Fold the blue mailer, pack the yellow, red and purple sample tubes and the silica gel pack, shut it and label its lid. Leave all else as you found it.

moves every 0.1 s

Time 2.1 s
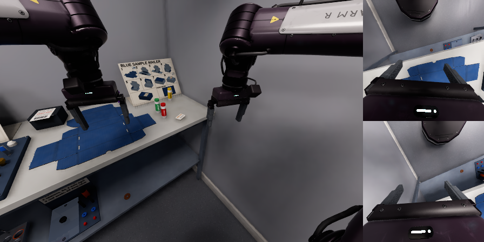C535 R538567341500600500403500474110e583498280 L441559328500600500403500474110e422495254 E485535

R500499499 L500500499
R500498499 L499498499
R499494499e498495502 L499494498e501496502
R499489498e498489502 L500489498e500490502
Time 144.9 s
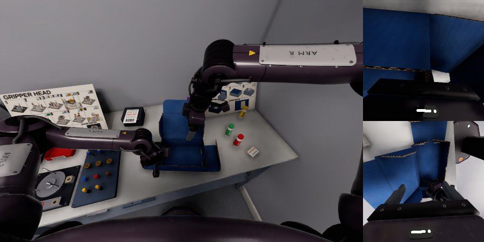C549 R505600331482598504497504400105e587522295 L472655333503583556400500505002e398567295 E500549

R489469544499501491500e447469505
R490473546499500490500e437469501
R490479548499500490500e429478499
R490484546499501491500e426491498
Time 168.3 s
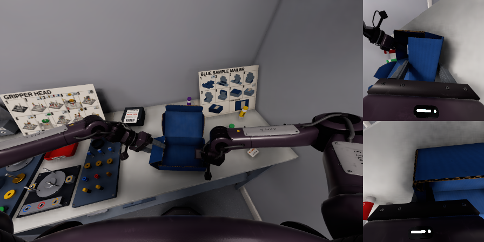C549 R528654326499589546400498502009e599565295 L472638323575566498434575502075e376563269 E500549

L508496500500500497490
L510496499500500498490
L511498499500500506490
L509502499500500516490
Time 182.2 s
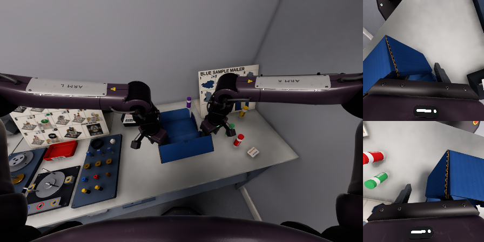C549 R533628336498600506415501448065e594534295 L472628323505600504414503551058e404533296 E500549

R503503497504501501500 L495504500503503501500
R503505496506503501500 L495506501506504501500
R504506495508504501500 L495507502508505501500
R504508494510504501500 L494509503510506502500
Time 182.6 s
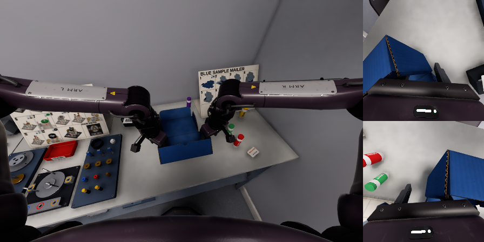C549 R533630334497599515412505452065e598535294 L472630325505599513416497555058e403533296 E500549

R503510494512505501500 L494510504512507502500
R503510494512505501500 L494509505512507502500e497502499
R503510494512505501500 L494509505512506502500e499502500
R503510494512505501500 L494508505512506502500
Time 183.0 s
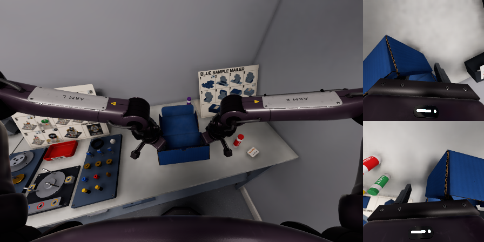C549 R533634332497594534408511461065e600538292 L471634328504595530421485560057e403535296 E500549

R503510493511505501500 L495508504511507502500
R503509493510504501500 L495507504510506502500
R503509493510504501500 L495507503510506502500
R503509494509503501500 L495506503509506502500
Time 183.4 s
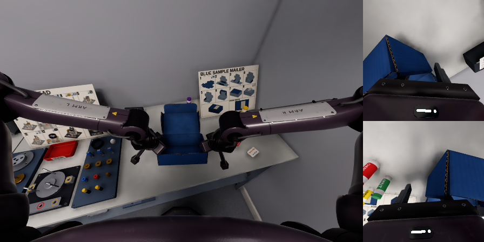C549 R533638330498587549405514471065e601543293 L470637330506589545426473562058e402537297 E500549

R503509494508502500500e501515502 L495506501507505502500
R503509491504501500500e505517499 L496508495504503502500
R504510488e506513497 L496510490
R504512487e507515496 L496511488
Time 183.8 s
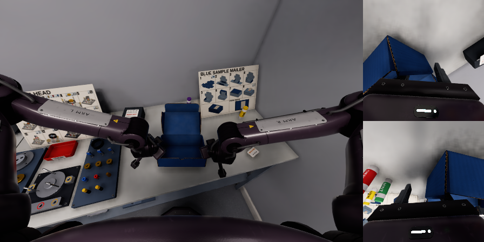C549 R532642327498583556404514475066e601548294 L470640329506586551429468562058e403540298 E500549

R504512488e508517495 L496511488500501501500
R504511490e507513496 L496511489
R504511490e504508497 L495511490e494511499
R503508493e503505498 L495508493e491512498
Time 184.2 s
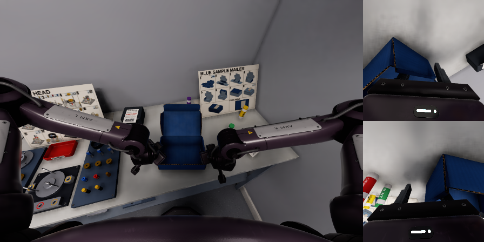C549 R532646323498583556404514475066e602554293 L470645325506585552429468562058e403544298 E500549

R503506496 L495506496e492509495
Le494506497
hold
hold
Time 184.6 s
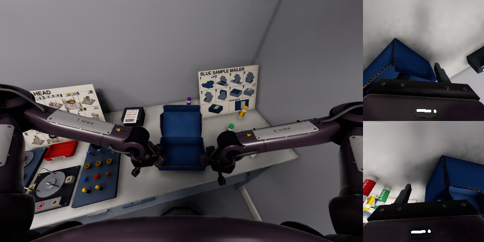C549 R532648323498583555404515475066e602555293 L470646325506585552428468562058e402547298 E500549

hold
R500500498 L499500499
R496500498499500500500 L502500499499500500500
R494501503497506503500 L503501500498492496500
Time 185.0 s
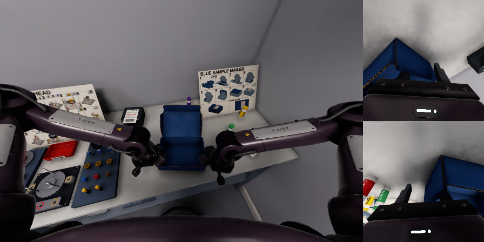C549 R531648323498584554404514476064e601556294 L471646325506586551427469561056e402547299 E500549

R493502508495514507500 L502502501498482492500
R492502510494517509500 L501503502497478490500e505507502
R492503509494515508500 L501503502497477489500
R495501505496509505500 L501503502498477489500
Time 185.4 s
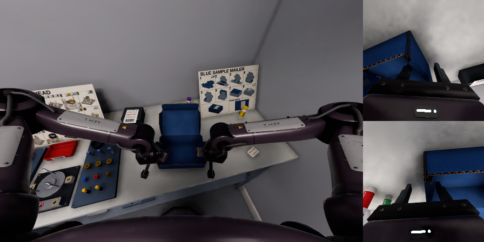C549 R528649327500588547400501498064e598558296 L471648326502587549407484533056e404550300 E500549

L501503501498478490500
L501502501498478490500
R500500498500500500500 L501502501498480491500
L501501501499488494500
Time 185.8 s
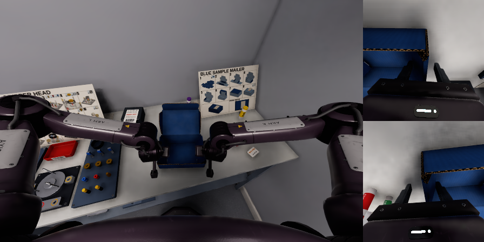C549 R528649327499588547400500499064e598558296 L472649327500589546400499503056e404555300 E500549

L500500500499495498500
hold
L500500499500500500500
hold
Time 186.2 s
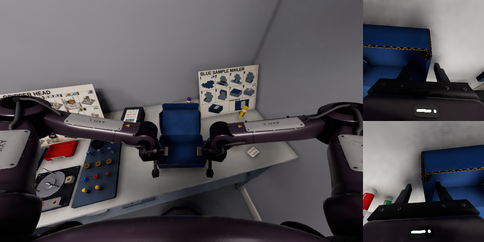C549 R528649327499588547400500499064e598558296 L472649327500589546400500500056e404556300 E500549

hold
L500499499
hold
hold
R501499499 L499498498
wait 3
